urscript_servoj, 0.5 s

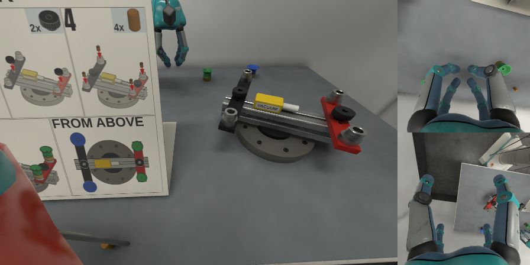R joints 95 66 -67 85 -75 105 132, 492 -309 360, 0 0 -100, 0 100 0, 126, tips 0 -73 123, 72 0 123, 0 72 123, -72 0 123. L joints 80 72 -92 103 -86 68 -132, 452 341 112, 0 0 -100, -100 -3 0, 23, tips 0 19 123, 18 0 122, 0 -18 122, -18 0 122. Torso joints 513. Base. Head 34 46. Camera 143 45 258, 58 39 -72, 56 -83 0
servoj([1.6534, 1.1505, -1.1748, 1.4852, -1.3109, 1.8327, 2.3080]) # right
rq_move(0) # right
set_thumb([0.000, -0.073, 0.123]) # right
set_index([0.072, 0.000, 0.123]) # right
set_middle([0.000, 0.072, 0.123]) # right
set_ring([-0.072, 0.000, 0.123]) # right
servoj([1.4015, 1.2520, -1.6123, 1.7985, -1.5059, 1.1844, -2.3014]) # left
rq_move(208) # left
set_thumb([0.000, 0.019, 0.123]) # left
set_index([0.018, 0.000, 0.122]) # left
set_middle([0.000, -0.018, 0.122]) # left
set_ring([-0.018, 0.000, 0.122]) # left
set_torso([0.513])
set_base([0.000, 0.000, 0.0000])
set_head([0.5937, 0.7965])

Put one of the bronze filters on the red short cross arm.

servoj([1.3084, 1.4819, -1.6613, 1.7367, -1.4580, 1.0926, -2.2896]) # left
rq_move(200) # left
set_thumb([0.000, 0.020, 0.123]) # left
set_index([0.021, 0.000, 0.123]) # left
set_middle([0.000, -0.020, 0.123]) # left
set_ring([-0.021, 0.000, 0.123]) # left
set_base([0.000, 0.000, -0.0001])
set_head([0.5926, 0.7956])
